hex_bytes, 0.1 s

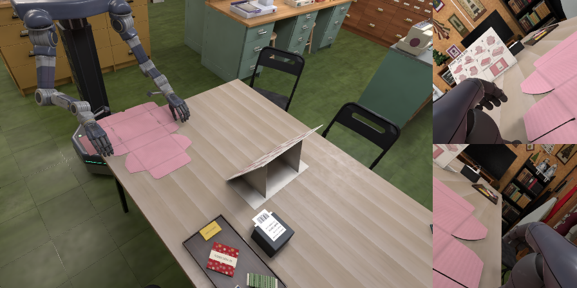R -412 954 834, 32 87 -38, 56 -50 -66, 81, tips 16 1 125, 21 97 125, 4 97 125, -12 98 122, -28 98 106. L -101 958 1107, 32 86 -39, -56 50 66, 66, tips 15 -8 125, 21 -89 126, 4 -89 125, -12 -90 122, -27 -91 108. Base. Camera 992, 8 71 70, 99 -11 0

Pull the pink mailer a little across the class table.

8037D27E48008008001748007F37FE8008008008008008008008008008008008007FD8377DB7FE7F97EE4137FC813803800800800800800800800800800800800800800800800
